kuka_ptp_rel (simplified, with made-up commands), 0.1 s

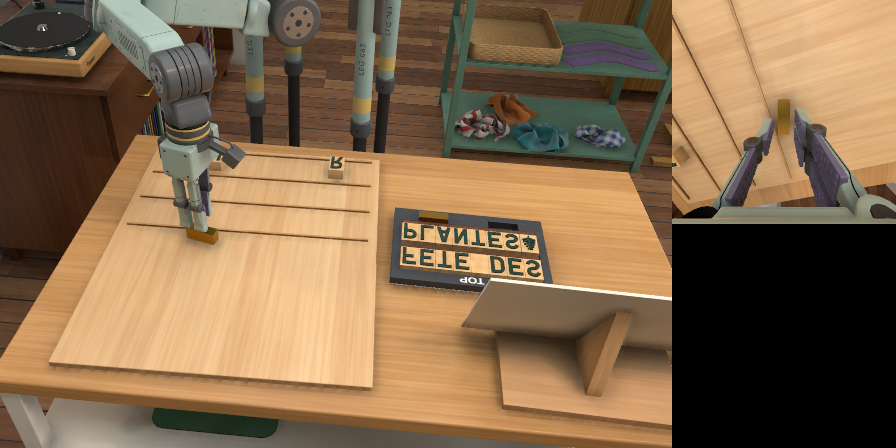R joints 43 105 -87 96 -74 92 -35, 741 58 67, 0 0 -100, 100 -1 0, 26. Torso joints 618. Base. Camera 1446 511 728, -73 -23 -64, -33 94 3

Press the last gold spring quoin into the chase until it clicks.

PTP_REL {A1 0.00, A2 -0.44, A3 -0.49, A4 0.29, A5 -0.49, A6 -0.49, A7 0.15}
